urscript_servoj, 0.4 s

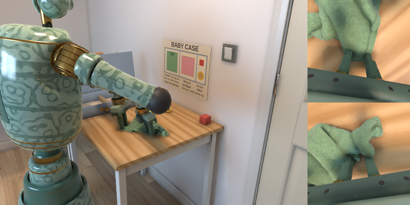R joints 65 50 -89 117 -163 89 53, 430 -211 19, 26 -2 -97, -9 -100 -1, 28. L joints 59 7 -85 97 79 -103 56, 371 -69 17, 8 -15 -99, -89 -46 0, 30. Torso joints 300. Base. Camera -266 -1053 592, 61 71 -36, 76 -65 0
servoj([1.1280, 0.8747, -1.5541, 2.0501, -2.8369, 1.5477, 0.9332]) # right
rq_move(190) # right
servoj([1.0328, 0.1190, -1.4850, 1.6942, 1.3755, -1.7909, 0.9846]) # left
rq_move(185) # left
set_torso([0.300])
set_base([0.000, 0.000, 0.0000])

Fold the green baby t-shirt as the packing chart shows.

servoj([1.1215, 0.8719, -1.5529, 2.0411, -2.8371, 1.5378, 0.9337]) # right
rq_move(204) # right
servoj([1.0293, 0.1168, -1.4865, 1.6856, 1.3685, -1.7846, 0.9775]) # left
rq_move(201) # left
set_base([0.000, 0.000, -0.0004])
